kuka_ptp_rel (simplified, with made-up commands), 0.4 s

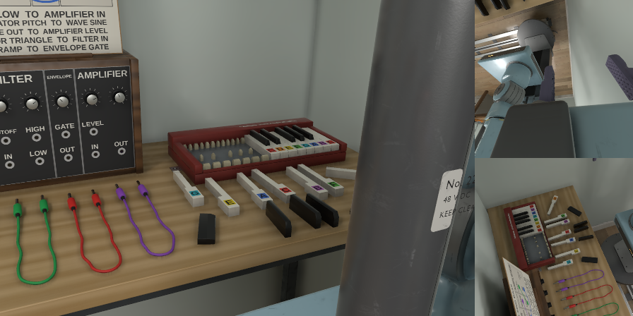R joints 73 1 22 110 -24 82 -74, 287 -281 337, 0 0 -100, 0 -100 0, 72. Torso joints 494. Camera -220 361 415, 84 -41 -37, -42 -91 4

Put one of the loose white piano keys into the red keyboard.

PTP_REL {A1 -1.71, A2 0.41, A3 1.15, A4 2.11, A5 0.91, A6 -3.10, A7 4.09}
GRIP(30.7)
